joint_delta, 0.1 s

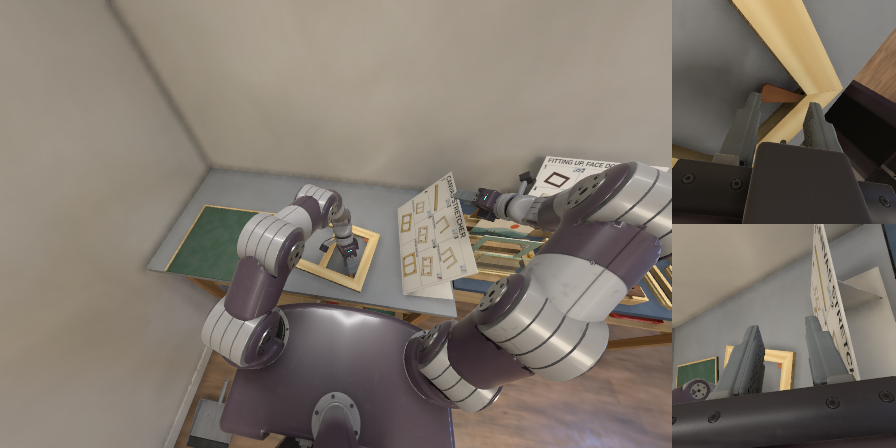R joints 35 17 27 98 -98 -46 -91, 525 -317 347, 69 39 -62, 4 -87 -50, 40. L joints -17 55 45 54 -153 -51 114, 375 11 43, -44 -24 -87, -76 -42 50, 42. Torso joints 876. Base. Camera 14 9 880, 55 9 -83, 15 -99 0

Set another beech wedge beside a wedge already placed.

L501508497494500499498500 B500500500
